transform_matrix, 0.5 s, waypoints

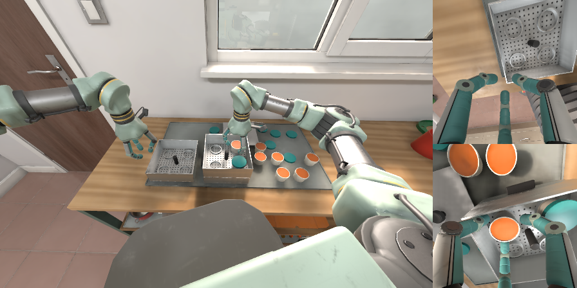R 501 -237 824, 0 0 -100, -47 88 0, 61, tips 0 -39 146, 33 19 146, -33 19 147. L 525 142 879, 0 0 -100, 1 -100 0, 30, tips 0 23 147, 20 -12 147, -20 -11 146. Base. Camera 103 -23 1296, 66 -19 -73, -28 -96 0
right matrix: -0.884 -0.468 -0.004 0.501 -0.468 0.884 -0.002 -0.237 0.005 0.001 -1.000 0.824; gripper: 0.061; thumb: 0.000 -0.039 0.146; index: 0.033 0.019 0.146; middle: -0.033 0.019 0.147
left matrix: 1.000 0.009 -0.003 0.525 0.009 -1.000 -0.003 0.142 -0.003 0.003 -1.000 0.879; gripper: 0.030; thumb: 0.000 0.023 0.147; index: 0.020 -0.012 0.147; middle: -0.020 -0.011 0.146
base: 0.000 0.000 0.000

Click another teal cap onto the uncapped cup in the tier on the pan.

right matrix: -0.884 -0.468 -0.001 0.503 -0.468 0.884 0.007 -0.258 -0.002 0.006 -1.000 0.889; gripper: 0.067; thumb: 0.000 -0.042 0.146; index: 0.036 0.021 0.146; middle: -0.036 0.021 0.147
left matrix: 1.000 0.018 -0.001 0.525 0.018 -1.000 0.001 0.142 -0.001 -0.001 -1.000 0.879; middle: -0.019 -0.012 0.146
base: 0.000 0.000 0.001
